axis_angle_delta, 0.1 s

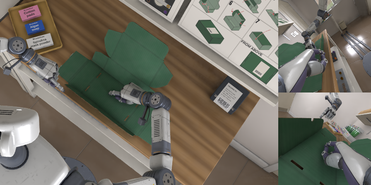R 507 -42 851, -3 29 -96, -12 95 29, 0, tips 32 79 94, 29 110 121, 5 41 64, -10 37 59, -22 38 54. L 366 229 906, 3 -28 -96, -13 95 -28, 0, tips 33 -78 94, 29 -110 122, 5 -40 64, -10 -38 59, -22 -36 55. Base. Camera 64 -320 2385, 31 15 -94, 60 -80 7

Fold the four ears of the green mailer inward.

right position: 0.0 -0.5 -1.4; rotation: -0.99 -0.13 0.04 2.9; thumb: 0.0 0.0 0.0; index: -0.2 -2.6 0.6; middle: 0.0 -0.1 0.1; ring: 0.0 0.0 0.1; little: 0.1 0.0 0.0
left position: 2.0 0.1 -2.3; rotation: -0.79 -0.35 -0.51 0.9; thumb: 0.0 0.0 0.1; index: 0.0 0.0 0.0; middle: 0.0 0.0 0.0; ring: 0.0 0.0 0.0; little: 0.0 -0.1 0.0
base: 0.0 0.0 0.0
